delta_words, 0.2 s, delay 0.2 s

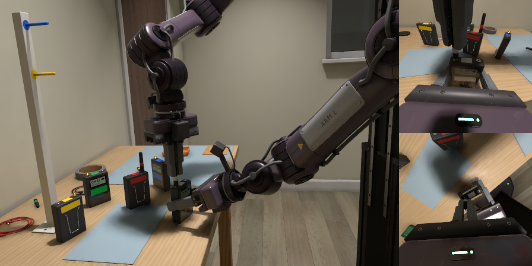R -68 239 713, 0 100 0, 79 0 62, 8. L -61 319 734, -84 36 41, 44 1 90, 64. Base. Camera 1145, -1 22 98, 100 6 0

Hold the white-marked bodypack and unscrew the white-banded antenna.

R up 1 ccw 49 close 8 L down 2 near 1 tipaway 0 close 10 B500500500
